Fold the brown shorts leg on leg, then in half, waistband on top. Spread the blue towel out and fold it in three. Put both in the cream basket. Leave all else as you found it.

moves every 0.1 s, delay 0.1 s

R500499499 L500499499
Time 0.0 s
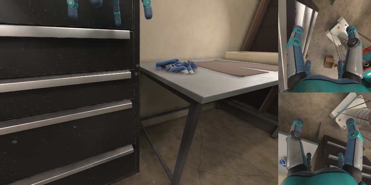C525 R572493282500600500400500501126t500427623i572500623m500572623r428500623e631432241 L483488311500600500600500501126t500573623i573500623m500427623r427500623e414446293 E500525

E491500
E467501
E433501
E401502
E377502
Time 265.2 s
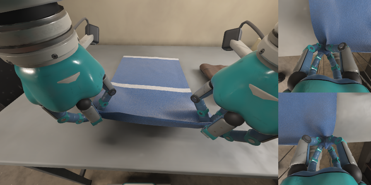C543 R529543273500599515563511423009t500488619i511500623m500511623r491500623e556428289 L476542279501599515578490562010t500513619i510500623m500490622r492500623e413464297 E500543

R501480500501499499500 L499480497
R501480500500499500500 L499481498500499500500
R500481500499499500500 L499481498499499500500
R501481501 L499481499499499500500
R501480500499499500500e502478481 L500481499499499500500
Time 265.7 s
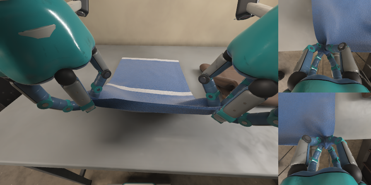C543 R529533274500599514565510424009t500488619i511500623m500511623r491500623e558417281 L476532278501599515576490564010t500513619i510500623m500490622r492500623e412457296 E500543

R501480500499499500500 L500480499499499501500
R501481500499499499500 L499480498499499501500
R501481500499499499500 L499481499499499500500
R500480500499499500500 L499481499499499500500
R500480500499499500500 L499481499499499500500
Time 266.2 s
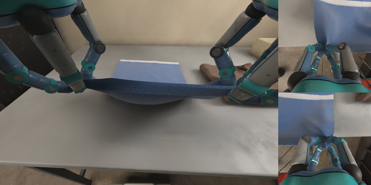C543 R529523274501599512566509425009t500488618i511500623m500511623r491500623e561407272 L476522278500599513575491565009t500513619i510500623m500490622r492500623e410450294 E500543

R501481500499499500500 L500481499499499500500
R501481501499499500500 L500480499499499500500
R500482501499499500500 L499482499499499500500
R500488500 L499488499
R501495499
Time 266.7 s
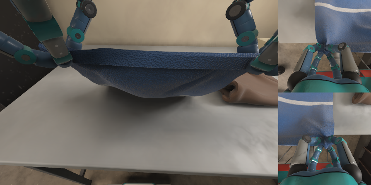C543 R529514275500600510567507426009t500488618i511500623m500511623r491500623e571403267 L476513277501599511574493567009t500513619i510500623m500490622r492500623e408444292 E500543

hold
hold
hold
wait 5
R501496499499499499500 L499494499499500501500
R501494499498499499500 L499488499498500501500
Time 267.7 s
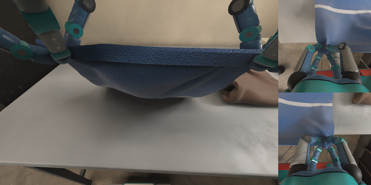C543 R529514275500600510567507426009t500488618i511500623m500511623r491500623e573403267 L476512277500599510574493567009t500513619i510500623m500490622r492500623e408444292 E500543

R501493500498500500500 L500485500498500500500e496490495
R500493500498500500500e507500498 L500485500498499500500
R500493499498500500500 L500485500498499500500
R500495500498500500500 L499488500498500500500t500484490
R501504501496500500500 L499502502496500500500
